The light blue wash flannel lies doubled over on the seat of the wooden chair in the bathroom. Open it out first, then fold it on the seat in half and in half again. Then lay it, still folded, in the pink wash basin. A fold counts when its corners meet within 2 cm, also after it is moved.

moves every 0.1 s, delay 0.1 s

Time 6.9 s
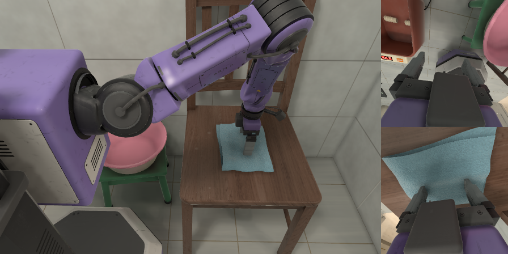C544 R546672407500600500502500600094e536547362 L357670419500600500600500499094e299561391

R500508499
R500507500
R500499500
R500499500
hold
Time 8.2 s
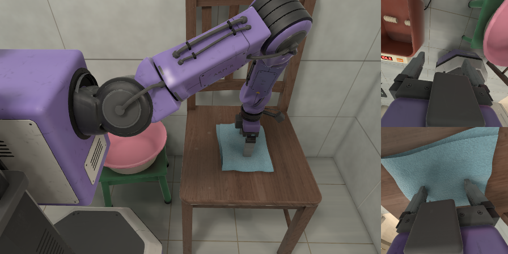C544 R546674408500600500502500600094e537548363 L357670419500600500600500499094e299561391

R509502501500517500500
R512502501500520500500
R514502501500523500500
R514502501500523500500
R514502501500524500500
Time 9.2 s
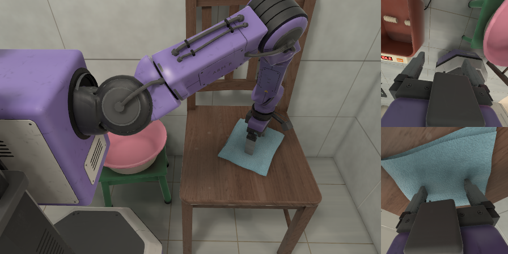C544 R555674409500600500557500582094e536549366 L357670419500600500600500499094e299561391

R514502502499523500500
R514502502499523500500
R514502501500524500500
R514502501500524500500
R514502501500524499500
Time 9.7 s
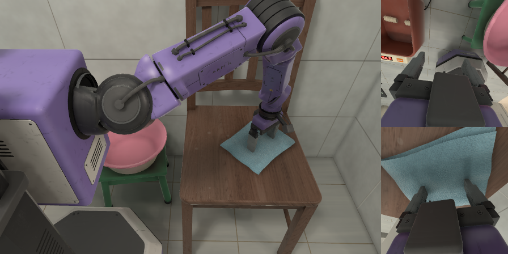C544 R561674409499600500580500560094e536550368 L357670419500600500600500499094e299561391

R514503501500524500500
R514502501500524500500
R514502501500524500500e502507502
R514502501500524500500
R514502501500524500500
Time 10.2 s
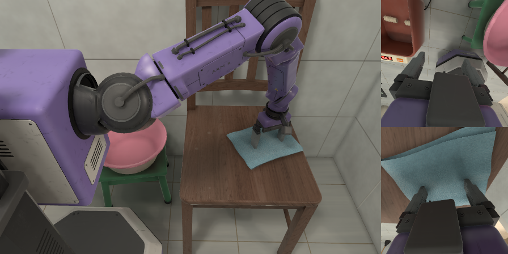C544 R566674410500600500595500530094e535552369 L357670419500600500600500499094e299561391

R514502501500524500500
R514502501499523500500
R513502501500521500500
R511501500500518500490
R507491500500512500500
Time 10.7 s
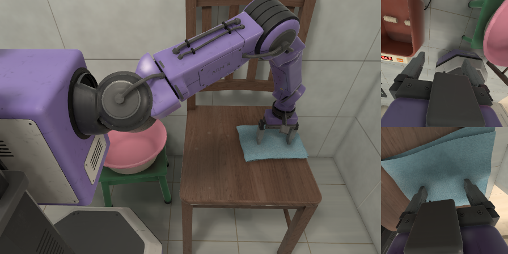C544 R572674411500600500600500499094e535554371 L357670419500600500600500499094e299561391

R504481499500507500490
R501473500500503500490
R500471500500501500496
R500479500
hold
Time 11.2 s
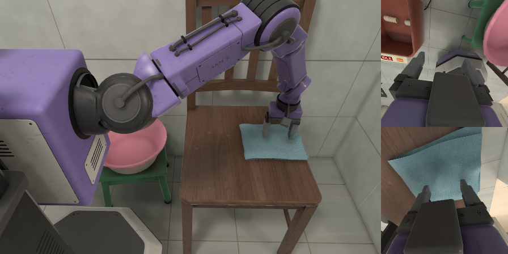C544 R573665411500600500600500490075e534549370 L357670419500600500600500499094e299561391

hold
hold
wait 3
R512505503500497500500
R524511505500494500500
R530519506500492500500
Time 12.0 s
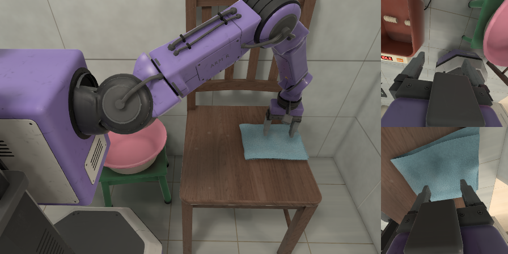C544 R574664411500600500600500491075e534548370 L357670419500600500600500499094e299561391

R528523504500493500500
R519522502500495499500
R510518501
R504512500
hold
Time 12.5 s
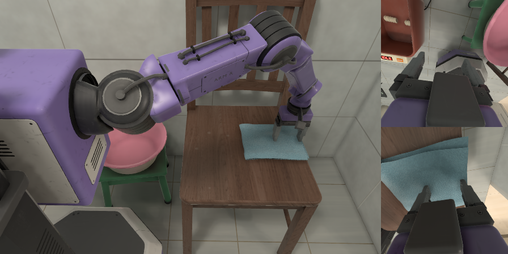C544 R583672413500600499600500500075e538561370 L357670419500600500600500499094e299561391

hold
R500502500
hold
hold
R500501500500500500490
R500501500500500500490
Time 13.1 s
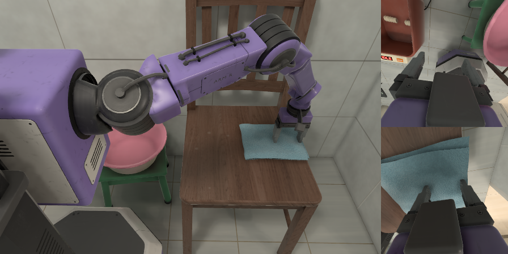C544 R583674413500600500600500500075e538562371 L357670419500600500600500499094e299561391

R499501500500500500490
R498500500500500500490
R498501500500500500490
R497501499500500500490
R497501500500500500490
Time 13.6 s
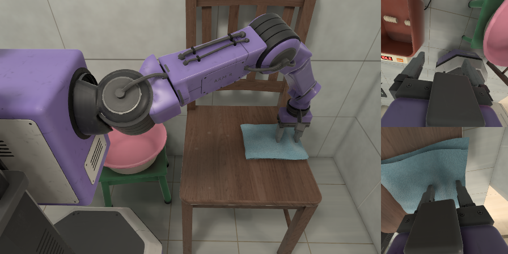C544 R583673413500600500600500500054e538562371 L357670419500600500600500499094e299561391

R497501500500500501490
R498501500500500501490
R498501500500500500490
R499501500500500500490
R499501500500500500490
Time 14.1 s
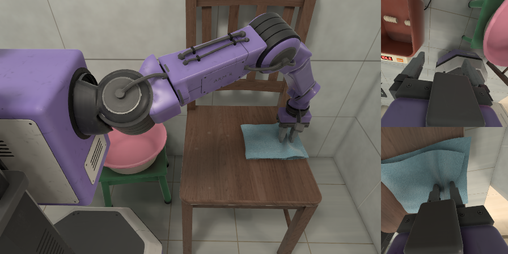C544 R583673413500600500600500500027e538561370 L357670419500600500600500499094e299561391

R499501500500501500490
R499501500500501500491
R499501500500500500492
R500501500
R500500500
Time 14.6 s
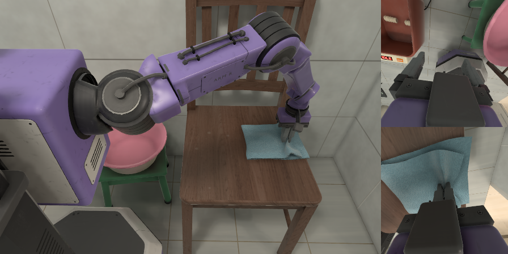C544 R582673413500600500600500500007e537561371 L357670419500600500600500499094e299561391

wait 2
R498498500
R491488500
R483476500
R472464501
R464457500
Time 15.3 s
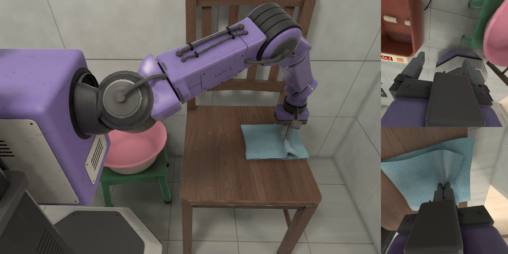C544 R579669413500600500600500500007e537557370 L357670419500600500600500499094e299561391

R457455500
R452456499499501501500
R446461499
R441469499
R437483499
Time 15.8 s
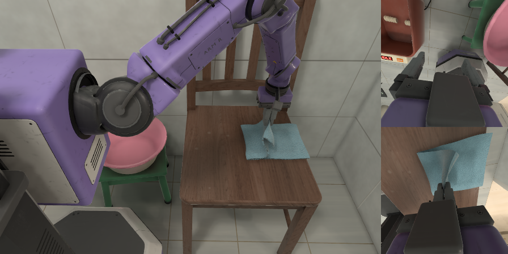C544 R560652413500600500600500500007e527536369 L357670419500600500600500499094e299561391

R436497500
R437511500
R439521500
R442527500
R446530500
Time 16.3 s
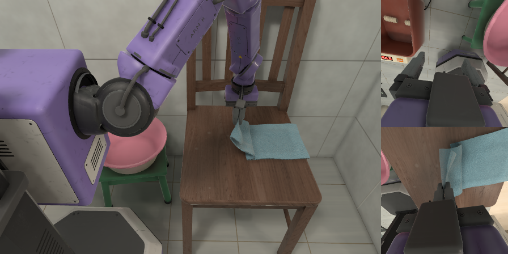C544 R535653413500600500600500499007e515526374 L357670419500600500600500499094e299561391

R455530499
R464526499
R478518499
R489509500
hold
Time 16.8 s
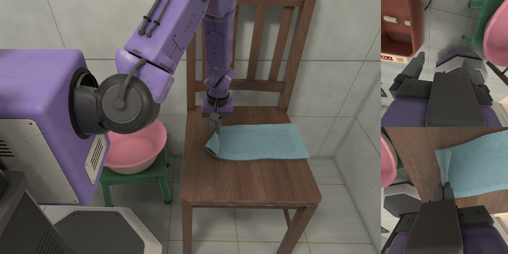C544 R519664413500600499600500500007e508530385 L357670419500600500600500499094e299561391

hold
hold
hold
hold
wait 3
R495505500
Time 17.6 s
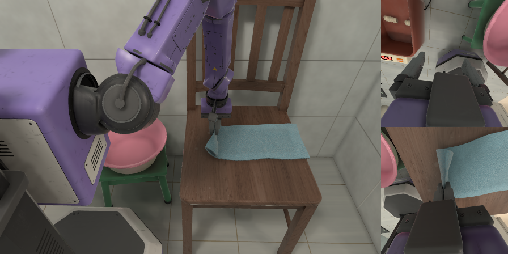C544 R519664413500600500600500500007e508530386 L357670419500600500600500499094e299561391

R491511500
R487515500
R488515500500499500540
R491511500501499501540
R495507500501500502540
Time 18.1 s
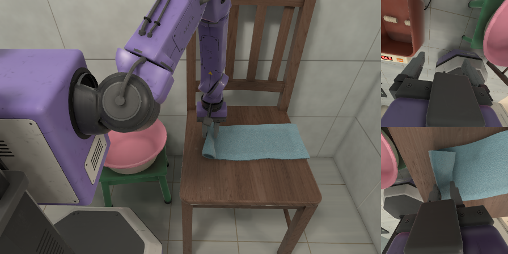C544 R515669413500600499600500500042e506533389 L357670419500600500600500499094e299561391

R499505500500500504540
R501505500500500505540
R502507500500500505515
R502509500
R498508500500500502500
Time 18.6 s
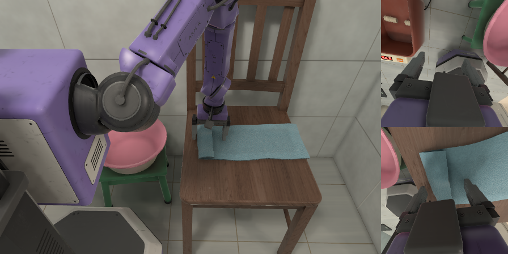C544 R515671413494600500600506500094e511536388 L357670419500600500600500499094e299561391

R493505500
R482502501
R471501500
R462500500
R458500499
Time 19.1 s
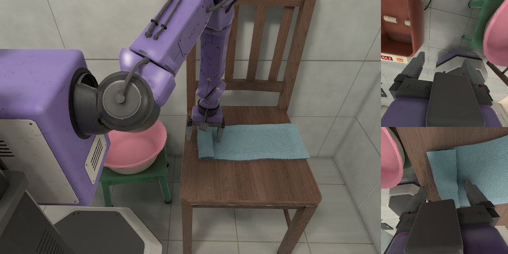C544 R508673413493600500600507500094e510537390 L357670419500600500600500499094e299561391

R456499500
R456499500
R456497500
R459492500500500500500
R471479500500500497500
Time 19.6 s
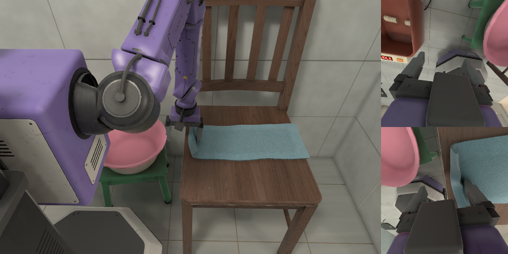C544 R490672413493600500600507500094e497535396 L357670419500600500600500499094e299561391

R488468500500500494492
R516470500500500494500
R540480500500500496487
R557492499
R562499499500500500497
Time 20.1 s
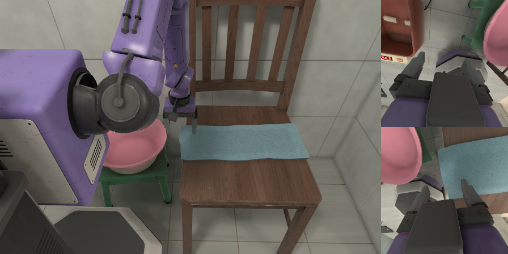C544 R493663413500600500600500500079e488527393 L357670419500600500600500499094e299561391

R555501498
R544501499
R528501499
hold
hold
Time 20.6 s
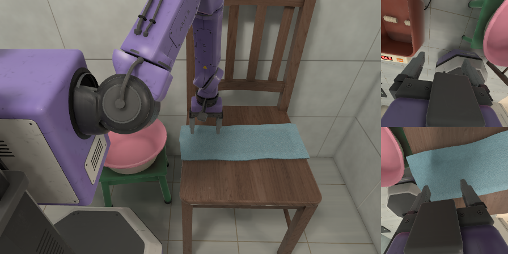C544 R511663413499600500600501500076e503528387 L357670419500600500600500499094e299561391

hold
hold
R502509499500501499500
R505519497
R506526496
